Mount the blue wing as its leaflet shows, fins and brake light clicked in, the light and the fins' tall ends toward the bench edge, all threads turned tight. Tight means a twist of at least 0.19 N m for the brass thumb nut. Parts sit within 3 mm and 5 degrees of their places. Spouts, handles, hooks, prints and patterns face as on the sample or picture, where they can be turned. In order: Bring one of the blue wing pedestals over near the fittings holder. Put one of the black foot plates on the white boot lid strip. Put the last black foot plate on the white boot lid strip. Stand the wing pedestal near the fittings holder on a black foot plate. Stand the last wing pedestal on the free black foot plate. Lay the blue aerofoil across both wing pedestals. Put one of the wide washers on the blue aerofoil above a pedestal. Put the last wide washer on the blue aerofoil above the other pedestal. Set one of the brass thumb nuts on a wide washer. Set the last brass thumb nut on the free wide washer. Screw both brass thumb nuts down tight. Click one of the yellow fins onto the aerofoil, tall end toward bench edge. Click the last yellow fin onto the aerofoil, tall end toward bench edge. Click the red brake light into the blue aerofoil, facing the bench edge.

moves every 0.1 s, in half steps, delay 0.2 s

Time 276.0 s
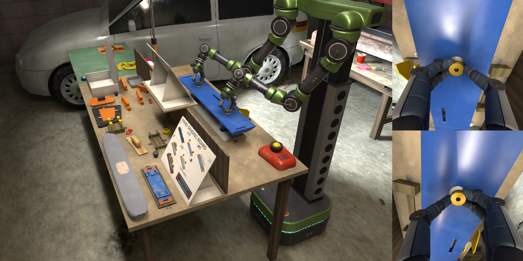C533 R498755798500600500573500569016t500483645i512516647m488515646e583719765 L542755699500600501408500462015t500516644i512485646m488483646e630721662

L504496499500534502500
hold
R502496502
hold
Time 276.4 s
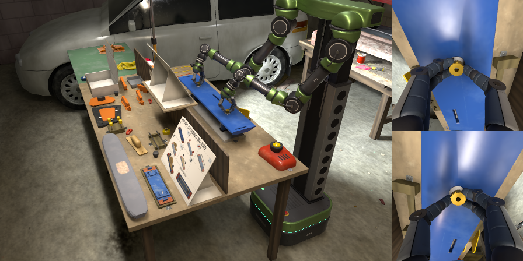C533 R498755798500600500573500569016t500483645i512516647m488515646e583719765 L542755699500600500401500483015t500517644i512485646m488484646e632722660

hold
L506496499500524500500
L506496499500542500500
L504496499500542500500
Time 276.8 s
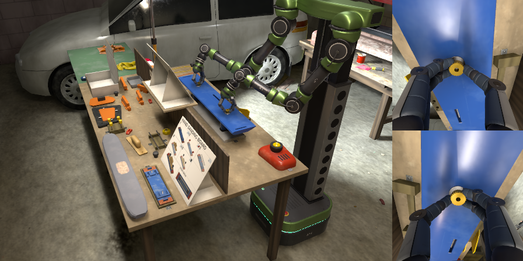C533 R498755798500600500573500569016t500483645i512516647m488515646e583719765 L542755699500600500401500485015t500517644i512485646m488484646e632722659

hold
hold
hold
hold
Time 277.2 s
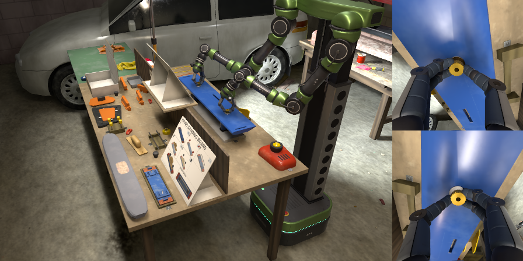C533 R498755798500600500573500569016t500483645i512516647m488515646e583719765 L542755699500600500400500503015t500517644i512485646m488483646e633723658

hold
R504498499500500500500
Rt500531484m500475487
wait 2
R504498499500500500500
hold
